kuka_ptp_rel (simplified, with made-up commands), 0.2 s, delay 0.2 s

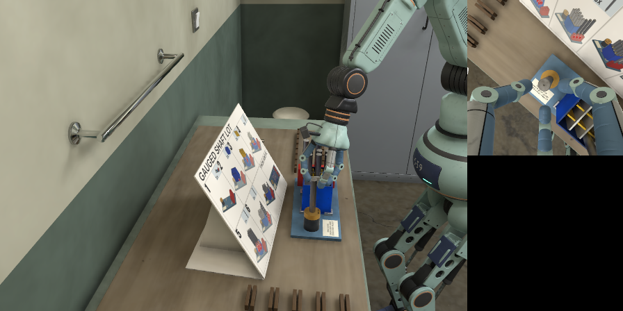R joints -19 23 108 12 21 109, 506 210 164, 30 23 -93, -15 -95 -28, 40, tips 0 -28 147, 24 14 147, -24 14 147. Torso joints 280. Base. Camera 873 1106 750, -15 -87 -47, -98 18 -3

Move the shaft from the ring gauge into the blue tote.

PTP_REL {A1 -1.47, A2 4.22, A3 -9.09, A4 -5.02, A5 11.99, A6 2.68}
GRIP(40.0)
